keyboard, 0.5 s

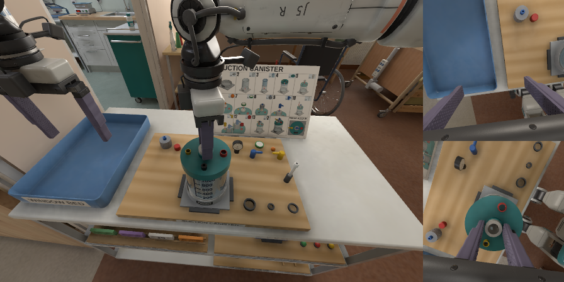R -14 287 267, 0 100 0, 19 1 -98, 39. L -325 262 289, 0 100 0, 100 0 -7, 128. Base. Head 3 45. Camera 506, 0 71 71, 100 0 0

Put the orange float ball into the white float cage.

R> d9 r19 w6 q2 z4
